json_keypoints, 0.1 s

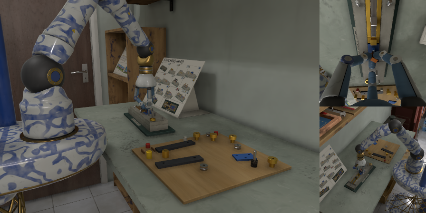R 466 231 78, 0 1 -100, 83 -56 -1, 6, tips 0 -11 144, 11 4 145, -10 4 145. Base. Camera 39 -784 351, 42 87 -24, 90 -44 -1
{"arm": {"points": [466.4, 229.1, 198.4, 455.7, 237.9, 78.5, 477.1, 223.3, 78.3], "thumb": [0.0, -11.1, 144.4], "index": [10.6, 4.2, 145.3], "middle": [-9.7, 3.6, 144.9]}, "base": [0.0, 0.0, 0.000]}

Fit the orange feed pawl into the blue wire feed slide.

{"arm": {"points": [466.3, 229.2, 198.5, 458.1, 236.2, 78.6, 474.6, 225.0, 78.4], "thumb": [0.0, -8.9, 143.4], "index": [0.9, 2.9, 140.4], "middle": [-0.3, 0.7, 140.2]}}
